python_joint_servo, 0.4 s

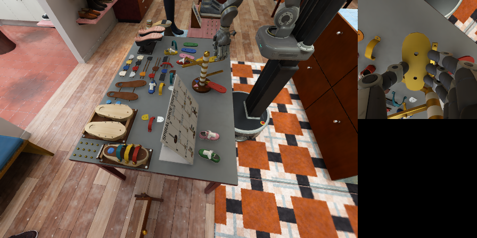R joints 22 19 36 135 -31 36 -93, 423 76 204, 1 0 -100, -44 90 0, 35, tips 0 -30 175, 30 29 178, 0 28 178, -30 26 177. Torso joints 826. Base. Camera 616 1067 858, 6 -54 -84, -100 -8 -1
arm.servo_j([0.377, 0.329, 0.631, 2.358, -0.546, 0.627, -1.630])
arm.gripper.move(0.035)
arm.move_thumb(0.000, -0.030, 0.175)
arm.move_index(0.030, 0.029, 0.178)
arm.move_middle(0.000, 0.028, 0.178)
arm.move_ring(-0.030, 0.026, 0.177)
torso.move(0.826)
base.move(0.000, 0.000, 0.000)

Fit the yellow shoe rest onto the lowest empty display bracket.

arm.servo_j([0.341, 0.350, 0.613, 2.361, -0.567, 0.604, -1.579])
arm.gripper.move(0.020)
arm.move_thumb(0.000, -0.013, 0.170)
arm.move_index(0.030, 0.018, 0.175)
arm.move_middle(0.000, 0.019, 0.176)
arm.move_ring(-0.030, 0.019, 0.175)
